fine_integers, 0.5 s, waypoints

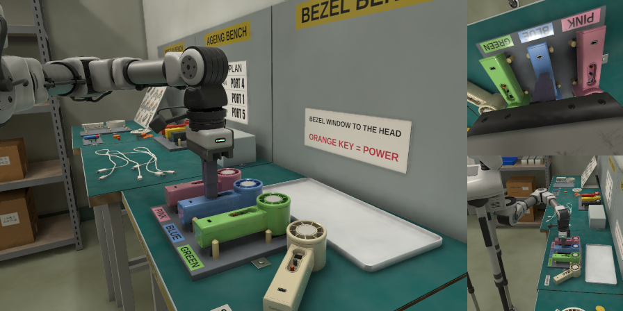R 554 -109 76, 0 0 -100, 36 93 0, 0. Base. Camera 182 -522 290, 70 66 -26, 68 -73 -4
55374,-10913,7634,-5752,-30845,-50,0,0,0,0

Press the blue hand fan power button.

55290,-11252,8132,-5745,-30831,-28,0,6,-5,-2
